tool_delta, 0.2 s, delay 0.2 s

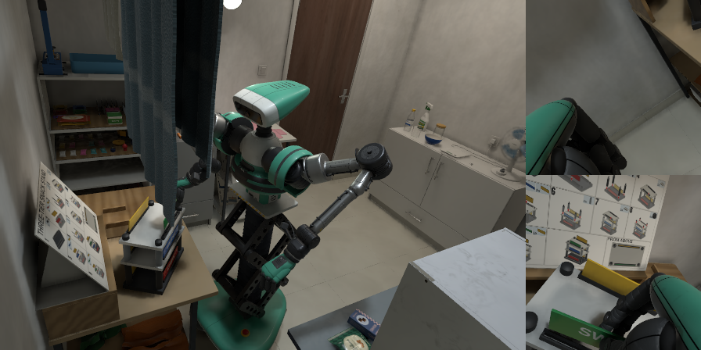R -236 712 986, -10 97 -21, -99 -7 14, 0, tips 14 41 124, 23 53 126, 6 54 125, -10 43 56, -22 42 51. L 126 839 792, -1 100 -1, 87 1 49, 0, tips 21 -44 80, 18 -47 124, 6 -44 74, -10 -40 66, -22 -38 60. Base. Camera 1014, 6 47 88, 99 -13 0

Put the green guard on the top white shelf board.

R495498518t502514494i498492497m499494497r500500500l500500500 L500500500t501499501i500500500m500500500r500500501l500500500 B500500500
